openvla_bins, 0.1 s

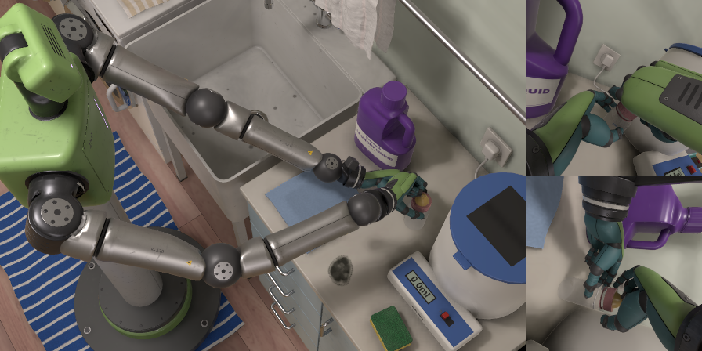R 376 61 1667, 78 39 49, 15 -88 45, 39, tips 15 9 124, 15 84 126, 6 44 71, -10 40 62, -22 40 55. L 359 75 1706, 59 80 -7, -79 56 -24, 43, tips 16 -33 124, 23 -91 125, 6 -89 125, -10 -43 56, -22 -41 51. Camera 2510, -5 -45 -89

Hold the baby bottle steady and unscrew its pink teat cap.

128 127 128 128 137 146 106 128 128 128 128 128 128 128 128 129 128 128 129 128 128 128 128 128 128 128 128 128 74 128 128 128 128 128 128 128 128 128 128 128 128 128 128 128
